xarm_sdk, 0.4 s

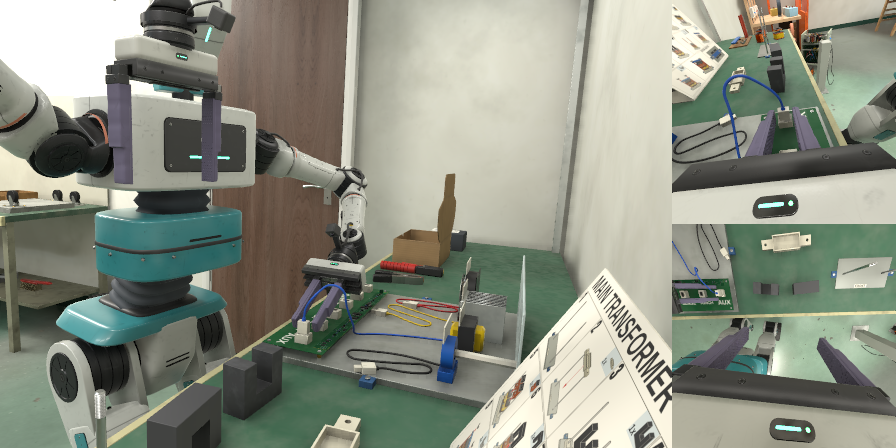R 304 -215 330, 0 0 -100, 0 -100 0, 128. L 345 65 49, 15 -89 -43, -99 -17 0, 32. Base. Camera 830 -628 364, -52 84 -15, 85 53 4
right.set_servo_cartesian([304.4, -214.7, 330.4, -180.0, 0.0, 0.0])
right.set_gripper_position(850)
left.set_servo_cartesian([344.8, 64.6, 48.8, 179.8, -64.5, -80.0])
left.set_gripper_position(210)
base.move(0.0, 0.0, 0.0)

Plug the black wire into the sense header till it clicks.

right.set_servo_cartesian([304.4, -214.8, 330.2, -180.0, 0.0, 0.0])
left.set_servo_cartesian([344.1, 76.3, 71.0, 178.9, -64.5, -78.8])
base.move(-0.2, 0.0, 0.0)
